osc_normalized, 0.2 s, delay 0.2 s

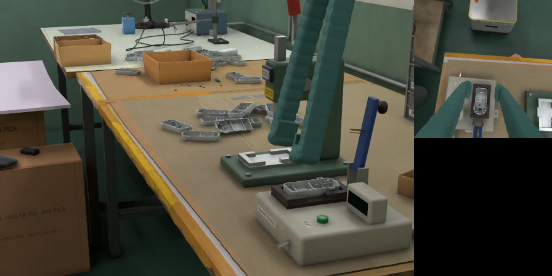R 1032 -64 904, -22 2 -98, 3 100 1, 70. Camera 605 -979 1220, 28 91 -30, 96 -29 -1

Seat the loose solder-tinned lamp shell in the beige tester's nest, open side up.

[-0.105, 0.004, 0.112, -0.012, -0.103, 0.001, 0.27]
